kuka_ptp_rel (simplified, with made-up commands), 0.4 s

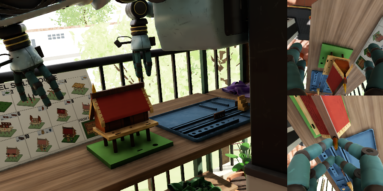R joints 75 38 -79 108 79 -95 102, 438 -109 250, 1 0 -100, 84 -55 0, 6, tips 19 -11 131, 19 12 131, -19 5 130, -19 -6 131. L joints 47 71 -47 115 88 -88 -137, 424 277 258, 2 -21 -98, 100 7 0, 112, tips 19 66 131, 19 -66 131, -19 -66 131, -19 66 131. Torso joints 797. Base. Camera -298 556 398, 73 -65 -23, -68 -73 -11

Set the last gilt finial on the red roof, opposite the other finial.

R: PTP_REL {A1 1.16, A2 0.44, A3 -1.79, A4 0.83, A5 -1.30, A6 1.36, A7 -14.20}
R: GRIP(0.0)
L: PTP_REL {A1 -0.14, A2 0.00, A3 -0.09, A4 -0.02, A5 -0.12, A6 0.19, A7 -0.05}
L: GRIP(111.1)
SET_torso({t1 1.3})
